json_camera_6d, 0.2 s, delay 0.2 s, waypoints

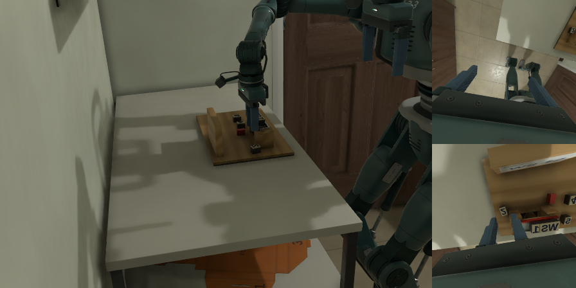R 105 -57 1320, 7 90 43, -24 -40 88, 30. L 341 -169 948, 6 90 43, -20 -41 89, 110. Base. Camera 618, -6 -90 -42
{"right": {"position": [0.105, -0.057, 1.320], "rotation": [-0.970, 0.159, -0.186, -0.236, -0.403, 0.884], "gripper": 0.030}, "left": {"position": [0.341, -0.169, 0.948], "rotation": [-0.979, 0.136, -0.152, -0.196, -0.407, 0.892], "gripper": 0.110}, "base": [0.000, 0.000, 0.000]}

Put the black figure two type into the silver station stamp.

{"right": {"position": [0.104, -0.045, 1.323], "rotation": [-0.937, 0.195, -0.289, -0.344, -0.383, 0.857], "gripper": 0.030}, "left": {"position": [0.341, -0.169, 0.948], "rotation": [-0.979, 0.136, -0.152, -0.196, -0.407, 0.892], "gripper": 0.110}, "base": [0.000, 0.000, 0.000]}
